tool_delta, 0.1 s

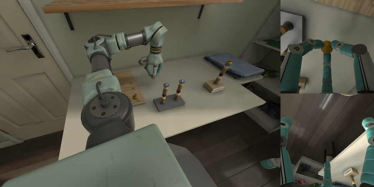R 407 323 49, 0 100 0, -38 0 92, 142, tips 0 -82 147, 71 41 147, -71 41 147. L 79 400 547, 0 100 0, -88 0 48, 20, tips 0 17 146, 16 -9 146, -16 -10 146. Base. Head 67 46. Camera 550, 0 72 69, 100 0 0

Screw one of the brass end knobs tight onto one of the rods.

R500500500 L502464470500500473485t500490495i486506493m512508493 B500500500 E499500
